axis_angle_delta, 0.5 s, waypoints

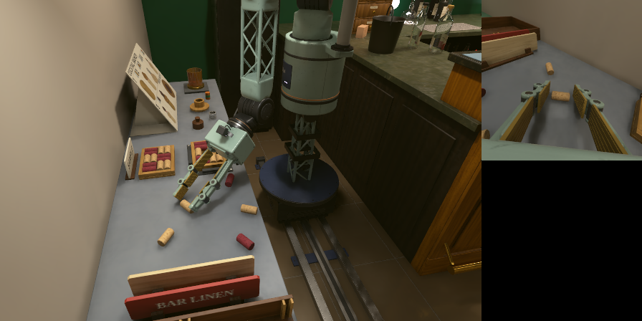R 662 713 42, 69 49 -53, 57 -82 0, 60. Base. Camera 640 1371 625, -16 -80 -58, -98 20 -1

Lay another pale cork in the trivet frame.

position: 0.0 0.0 0.1; rotation: -0.08 0.92 0.39 0.1; gripper: 4.1
base: 0.0 0.0 0.0
